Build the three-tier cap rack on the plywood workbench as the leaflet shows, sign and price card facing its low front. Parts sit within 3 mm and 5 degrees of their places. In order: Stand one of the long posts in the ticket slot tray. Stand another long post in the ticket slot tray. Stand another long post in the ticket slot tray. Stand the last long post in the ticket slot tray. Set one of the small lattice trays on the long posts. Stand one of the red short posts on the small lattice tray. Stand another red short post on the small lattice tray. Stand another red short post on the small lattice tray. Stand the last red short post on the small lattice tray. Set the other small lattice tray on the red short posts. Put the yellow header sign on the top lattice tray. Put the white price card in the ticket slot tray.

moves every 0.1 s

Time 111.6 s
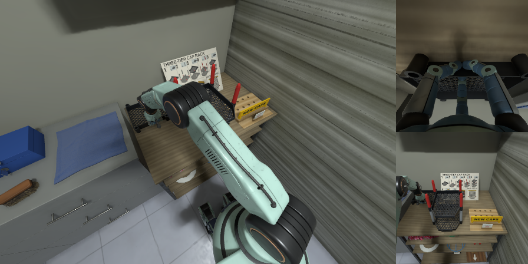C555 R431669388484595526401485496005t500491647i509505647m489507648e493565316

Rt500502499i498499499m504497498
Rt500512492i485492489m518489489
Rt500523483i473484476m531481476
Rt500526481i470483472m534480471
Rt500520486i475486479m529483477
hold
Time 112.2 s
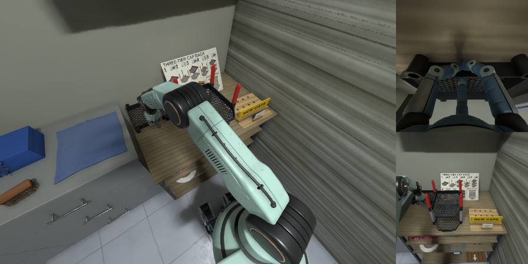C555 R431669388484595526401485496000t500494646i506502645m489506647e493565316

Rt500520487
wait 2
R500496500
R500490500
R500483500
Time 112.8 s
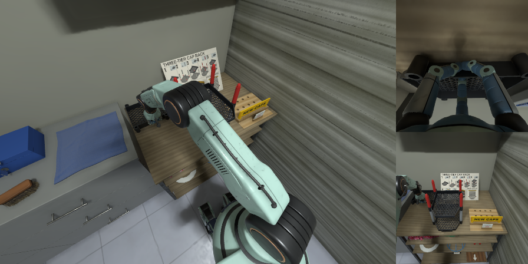C555 R431667388484595526401485496000t500494646i506502645m489507647e493564316

R500478500t500521485i473486477m530482475
R500481500t500524483i470484473m533480471
R499487500t500526480i468483469m536479467
R500494500t500528479i466482467m537478465
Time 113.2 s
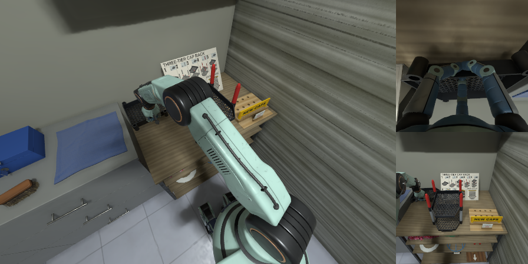C555 R431660388485595526401485496000t500495645i506502645m490507647e494560315

R500497500
R500499500501500501500t500527479
Ri466483467
hold
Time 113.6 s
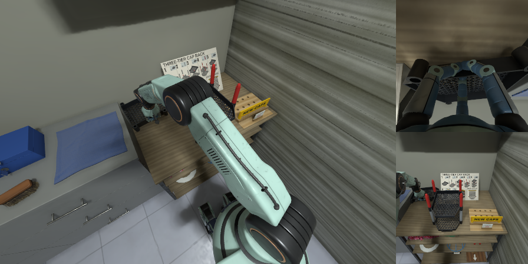C555 R431660388484595526401485496000t500495645i507501645m491507647e494560314

hold
hold
R500495500
R501489500
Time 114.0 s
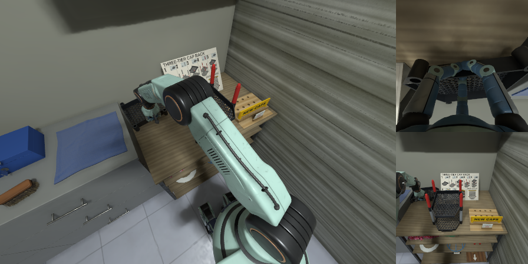C555 R431659388484595526401485496000t500495645i507501645m491507647e494560314

R504480499
R507472498501501501500
R508462495501502501500
R508456491501503501500
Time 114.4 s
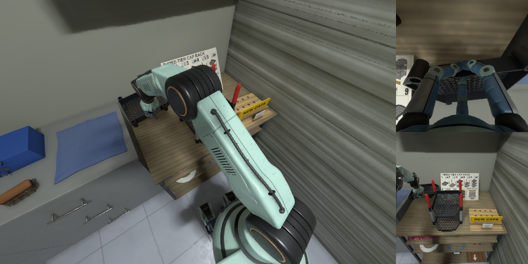C555 R434648387484595527401484498000t500495645i507501645m491507647e498551311

R503454488501504500500
R498454486501504500500
R493454484501505501500
R490454483500507501500
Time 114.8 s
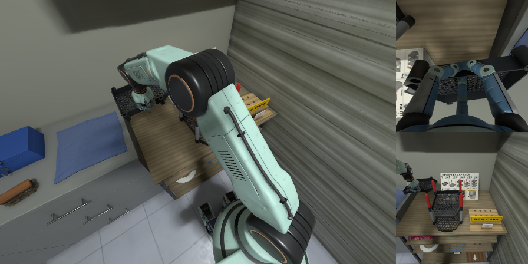C555 R433628381485595529401483504000t500495645i507501645m491507647e501540304

R489456483500508501500
R489457483501509501500
R491454483501511502500
R494455483500512502500
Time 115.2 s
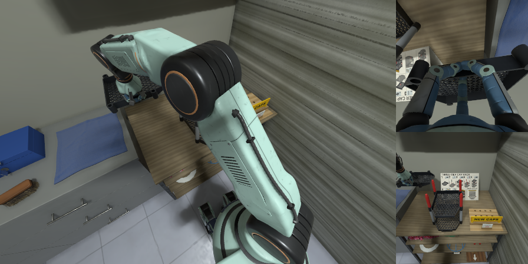C555 R429606373488594531404482520000t500495645i507501645m491507647e502535298

R499455485500513501500
R503454486500515501500
R511456487500516501500
R519458489501517501500
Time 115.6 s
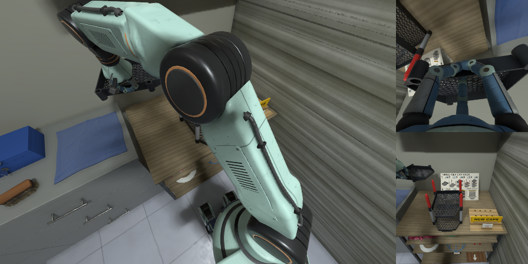C555 R432587367495594533411481541000t500495645i507501645m491507647e504530293

R528464493501519501500
R536470496500521502500
R541477500499522502500
R544482502499522501500
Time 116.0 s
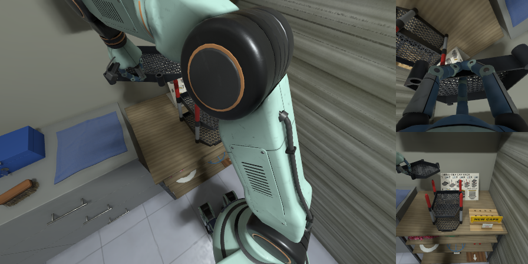C555 R448575365502595532429479567000t500495645i507501645m491507647e512523289

R544487503500523501500
R546491505500525501500
R547495506500525500500
R547499506500524500500
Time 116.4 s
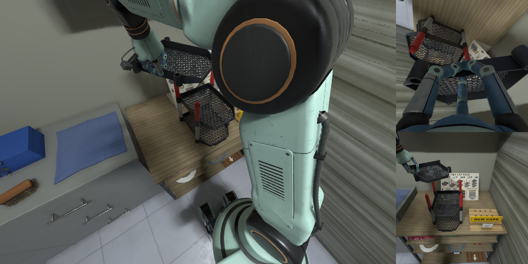C555 R468571367512595529458478588000t500495645i507501645m491507647e520518286

R545505506500524501500
R545510506500524501500
R539517506499522500500
R530522506500518500500
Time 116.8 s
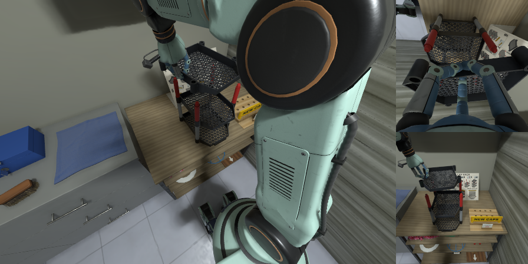C555 R486577370519596522490479597000t500495645i507501645m491507647e527516285

R520523504500514500500
R511519502500509499500
R505514501500506499500
R501510500501504499500
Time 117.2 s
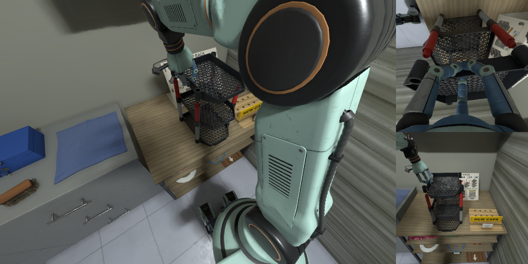C555 R491585370521596519503480598000t500495645i507501645m491507647e528516286

hold
R500501499
hold
R500499500500500499500
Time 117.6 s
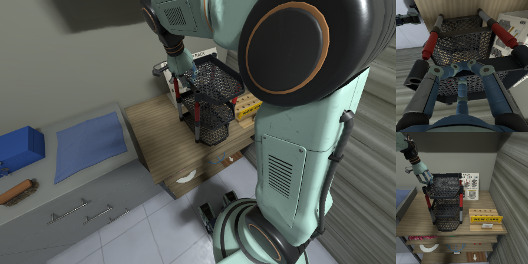C555 R491586370522596520504479598000t500495645i507501645m491507647e527516286

hold
hold
hold
R500501501
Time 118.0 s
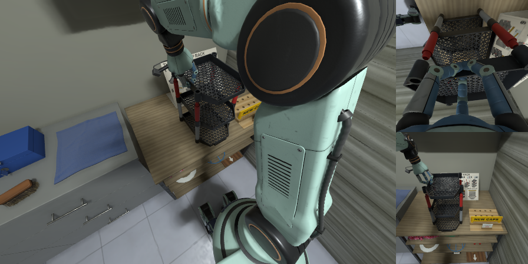C555 R491586370522596519504479598000t500495645i507501645m491507647e527516287

R499504501
R499505501
R499504501
hold
